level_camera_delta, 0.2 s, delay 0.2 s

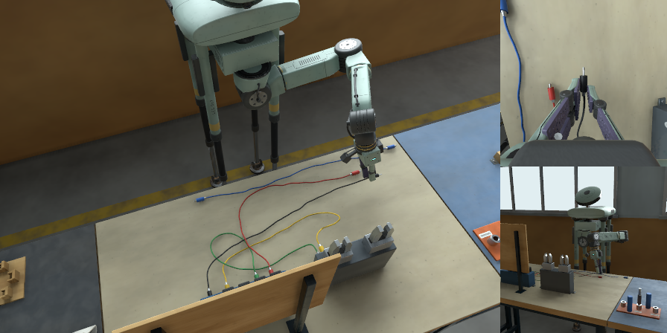R 361 1021 709, 28 95 -10, 22 -17 -96, 12. Base. Camera 1099, -4 80 59, 100 4 0

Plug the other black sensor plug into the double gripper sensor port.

R482471475482523480488 B500500500
